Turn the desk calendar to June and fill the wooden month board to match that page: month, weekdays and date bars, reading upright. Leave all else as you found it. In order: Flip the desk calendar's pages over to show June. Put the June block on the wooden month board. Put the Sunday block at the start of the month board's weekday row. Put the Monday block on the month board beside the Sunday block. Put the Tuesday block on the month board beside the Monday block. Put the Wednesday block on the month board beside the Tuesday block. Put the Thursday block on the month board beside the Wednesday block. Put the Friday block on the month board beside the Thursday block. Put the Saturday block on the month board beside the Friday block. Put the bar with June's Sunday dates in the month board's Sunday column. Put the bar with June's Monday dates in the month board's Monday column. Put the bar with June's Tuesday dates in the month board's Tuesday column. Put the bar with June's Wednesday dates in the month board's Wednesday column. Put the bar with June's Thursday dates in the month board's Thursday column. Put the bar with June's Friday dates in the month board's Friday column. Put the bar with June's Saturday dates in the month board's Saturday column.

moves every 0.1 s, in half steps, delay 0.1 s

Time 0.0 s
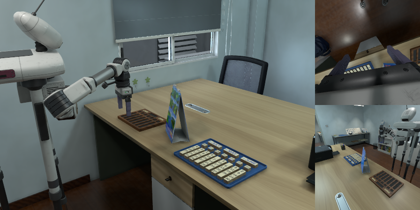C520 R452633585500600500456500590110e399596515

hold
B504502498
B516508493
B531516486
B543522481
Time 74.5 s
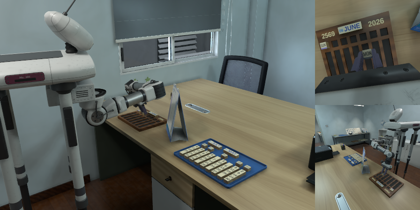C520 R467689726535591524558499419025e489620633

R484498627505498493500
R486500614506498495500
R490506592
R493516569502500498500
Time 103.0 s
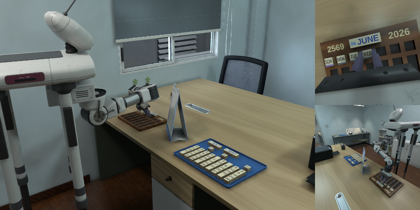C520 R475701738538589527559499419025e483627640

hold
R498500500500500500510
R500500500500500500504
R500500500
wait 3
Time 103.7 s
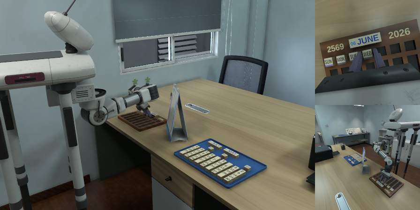C520 R475701738538589527559499419035e483627640

hold
hold
hold
hold
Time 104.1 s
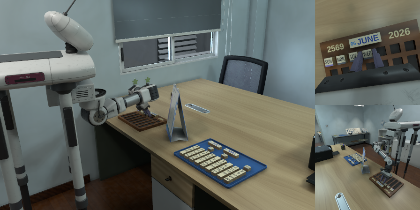C520 R475701738538589527559499419029e483627640

R500492500
R500478500
R498462486500500502500
R498456464
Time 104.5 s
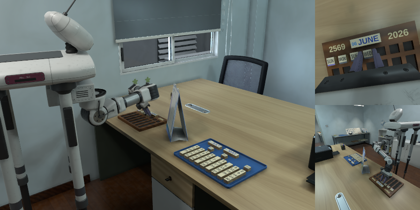C520 R474697738537589527559500419029e484625639

R496460430498500504506
R495470398495500509500
R494482372491500511500e553464410
R493490360490500515500
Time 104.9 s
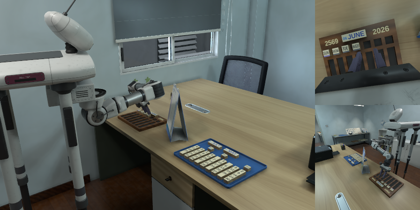C520 R474690719533591525559500419035e494618624

R490494356488500517500
R492498352486500518500
R496498352486500518500
R500500351486500518500
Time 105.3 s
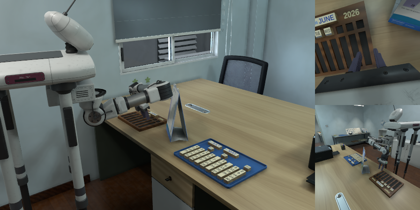C520 R473689689523596517559501419035e503614601

R506500352486500518500
R510500354488500517500
R520500355490500515500
R529500356489500513500
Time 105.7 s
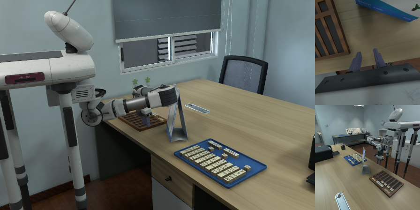C520 R475688660512599510559501419035e505612573

R543500360491500509500
R556500367493500507500
R571502374
R583502380
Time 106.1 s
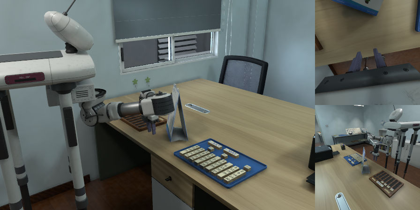C520 R486688633507600506559500419035e497612542

R595502391502500498500
R604500400503500494500
R611500407505500491500
R617500413505500489500
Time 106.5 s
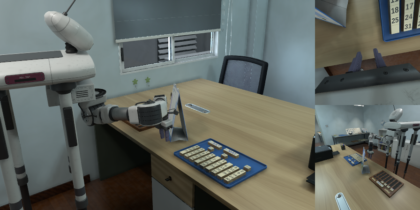C520 R507688613510599508559501419035e484613520

R620502417507500489500
R622502422507500487500
R625500426509502487500
R627500430508500485500
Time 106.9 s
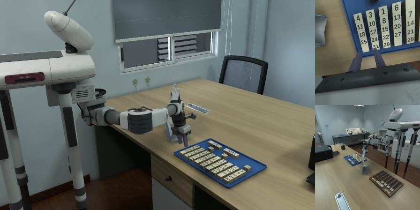C520 R532689597518597514559501419035e476618512

R629500432508500485500
R630500434508500485500
R630500438510500485500
R630502438510500485500
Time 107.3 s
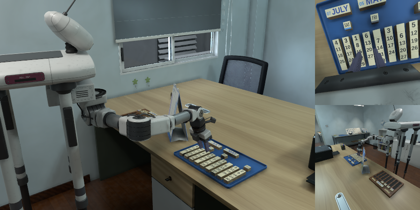C520 R559689584527594520559501419035e476624511

R630502440508500485500
R630502440508500485500
R625504444507500487500
R615508447507502489500
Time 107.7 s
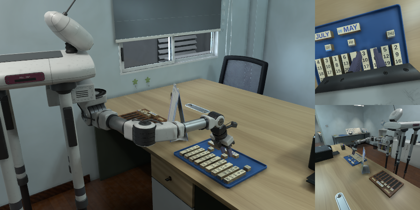C520 R585690571534590526560501420035e483632517

R598512457
R577520465502500496500
R550526482
R525530493
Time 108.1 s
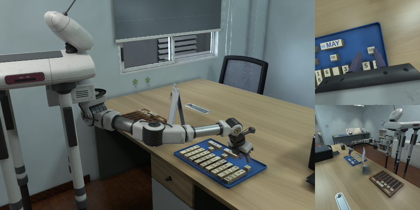C520 R601694564537589528560501420035e491637528

R508526503
R502514502
hold
hold
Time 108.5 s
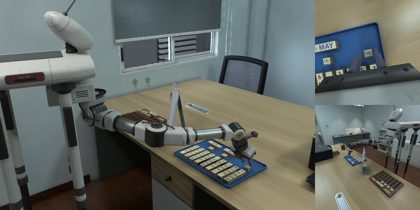C520 R603697564537588528559500420035e492639529

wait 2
R502508500
R502518500
R502524500
R500520500
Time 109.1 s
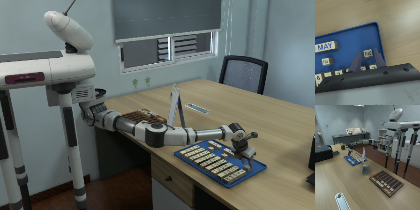C520 R603699564537588528559500420035e492640530

R500514500
R500510500
R500508500
R500506500
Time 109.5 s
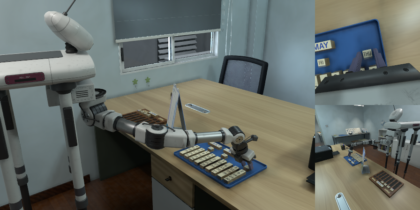C520 R603702564537588528559500420035e492642530

hold
hold
R500500500500500500483
hold
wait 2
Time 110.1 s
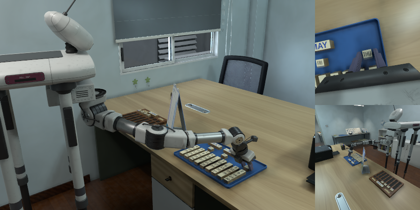C520 R603703564537588528559500420035e492642530

hold
hold
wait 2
R500498500500500500504
R500494500
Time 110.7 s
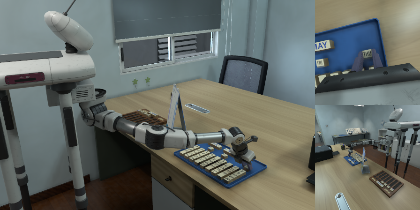C520 R603703564537588528559500420025e492642530

R500486500
R496476502
R481462512
R462452524
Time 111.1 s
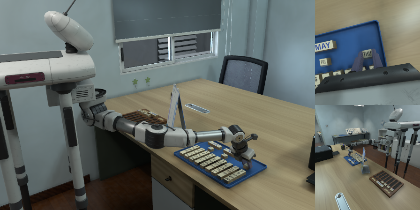C520 R602698565538588528559500420025e491639528

R432456542498500502500
R406466559498500504500
R387480569497498506500e452472445
R381486571497498506500e457476454
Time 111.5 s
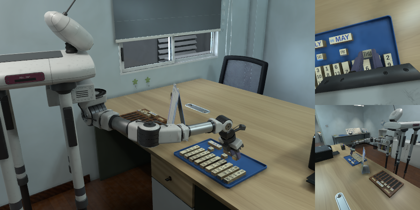C520 R584690575536589526559499420025e483632517

R377492574497500508500e466472467
R378492576497500508500
R378498576497500508500
R380496578495500509500
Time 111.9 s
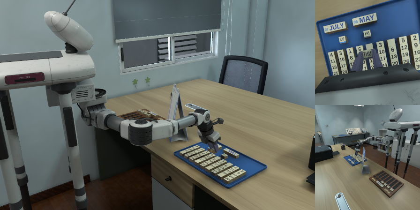C520 R559689589533592524559500419025e476626511

R380498580495500509500
R380498581495500509500
R380500583497500508500
R383500585497500508500
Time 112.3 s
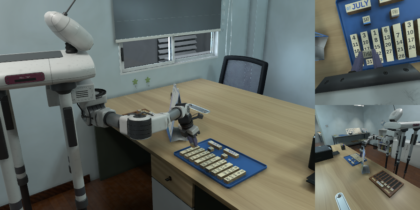C520 R534688605528594520559500419025e477620512

R385500589497500508500
R389500591497500506500
R392500596496498504500
R396500600496498504500
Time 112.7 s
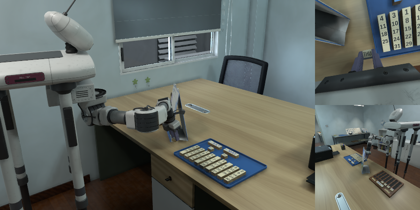C520 R511688622524595518559500419025e487617523

R403498607498500504500
R412500612
R422500619
R433500626502500498500
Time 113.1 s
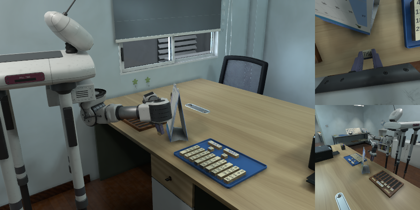C520 R492688644523596517559500419025e500616548

R446500633504500496500
R456502636506500495500
R469500640507500493500
R479500641507500491500
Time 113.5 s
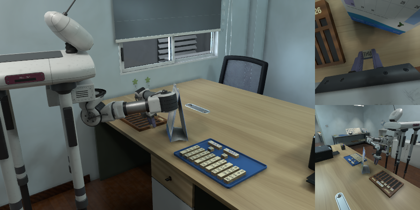C520 R482688672526595519559500419025e506618580

R487500642507500489500
R494500644507500489500
R500498645509500489500
R503498640509500491500
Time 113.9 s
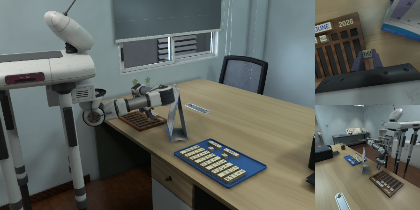C520 R480688701533592523558499419025e502620608

R506500630509500491500
R507500618507498491500
R506504596
R506512572
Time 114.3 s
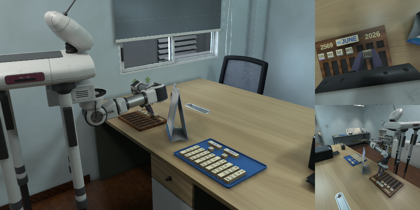C520 R480689725537589526559500419025e493623627

R504522540
R504528516
R504522502
R504514500
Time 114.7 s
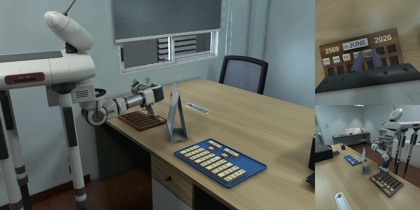C520 R480694730537589527559500419025e491626631

R502508500
hold
R500504500
R500504500
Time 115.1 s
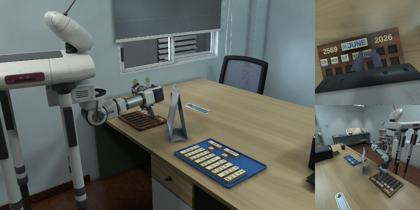C520 R480695730537589527559500419025e491627631

hold
R500502500
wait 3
R500508500
R500514500
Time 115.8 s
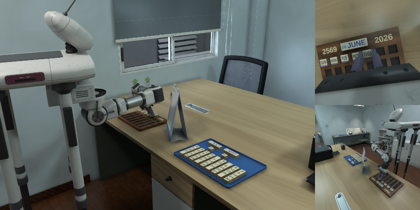C520 R480695730537589527559500419025e491627631

R500516500
R500514500
R500512500
R500510500
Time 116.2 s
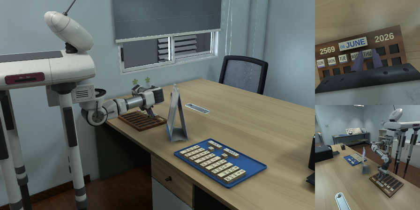C520 R480699730537589527559500419025e490629631

R500508500
R500508500
hold
hold
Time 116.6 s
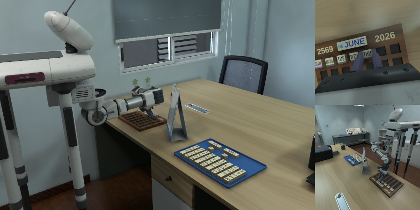C520 R480700730537589527559500419025e490630631

hold
R500500500500500500510
R500500500500500500504
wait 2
R500492500
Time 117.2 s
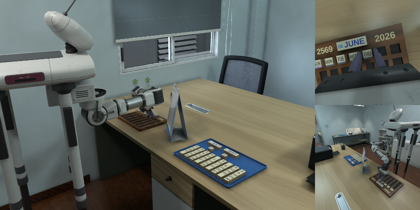C520 R480700730537589527559500419035e490630631

R498478500
R499464488
R498456466
R499460436498502502506
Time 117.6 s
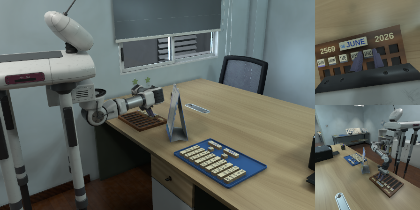C520 R480695729537589527559500419029e492626629

R500468403496502504500
R499482377495500507500
R499490363493500509500
R499494359493502511500
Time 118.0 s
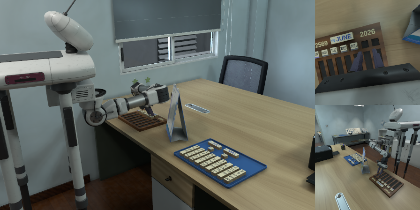C520 R480689708535590525559500419035e501621610

R501496359491502511500
R507498358491502511500
R513500360491500511500
R519500359493502509500
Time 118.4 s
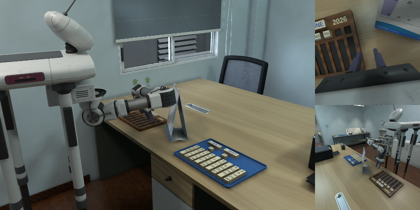C520 R481688680529594521558500419035e506619585

R527500360493502509500
R538500365
R550502370496500504500
R563502374496500502500
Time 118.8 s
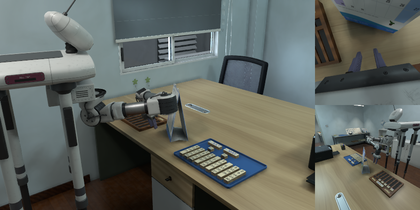C520 R488688652524595517558500418035e503617554

R576500381
R587500390
R598500399502500498500
R607502408504500496500
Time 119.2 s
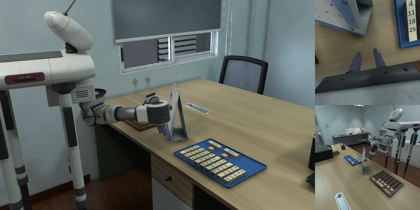C520 R504688629524596517558500418035e490617528

R614502417503502494500
R619502427503502492500
R623500432505502491500
R626500438507500489500
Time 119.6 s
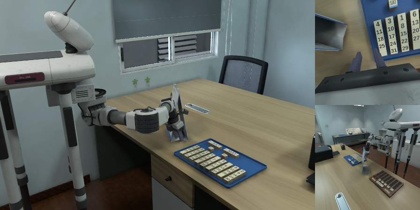C520 R528688614528594519557500418035e482620517

R629502444507500489500
R629502450507500489500
R630502452507502489500
R624504456505502489500
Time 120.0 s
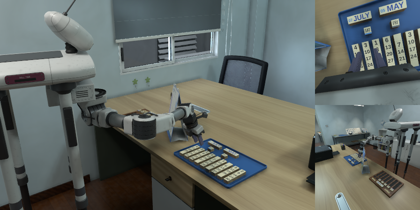C520 R554689603534591524557501418035e482626516

R612506462503502492500
R595512469503500494500
R574522476
R549528485
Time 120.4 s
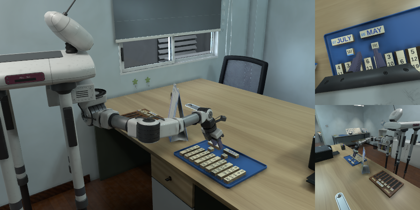C520 R576691595538589527557500418035e486631521

R522530496
R504524502
R500514502
hold
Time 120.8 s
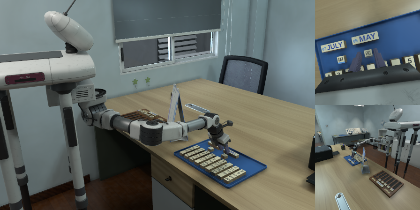C520 R580696594538588527557500418035e487634522

hold
hold
hold
R500512500
R500524500
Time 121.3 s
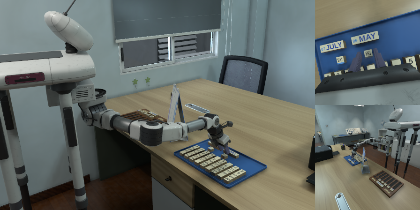C520 R581697594538588527557500418035e487634522

R500528500
R500520502
R500514502
R500512500
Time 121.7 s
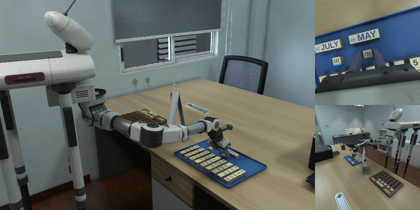C520 R581701594538588527557500418035e488637523

R500510498
hold
hold
R500500500500500500483
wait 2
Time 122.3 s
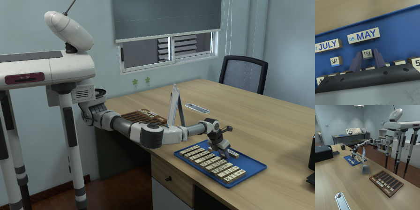C520 R581703594538588527557500418035e488637523

hold
hold
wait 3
R500498500500500500504
R500494500
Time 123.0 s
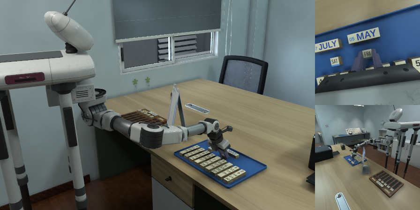C520 R581703594538588527557500418025e488637523

R500486500
R498476502
R483460508
R461448514
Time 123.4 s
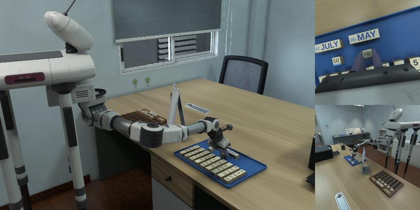C520 R580699594538588527557500418025e487635522

R426452526498500504500
R395462538497500506500
R374478546495500509500
R367486549493500511500
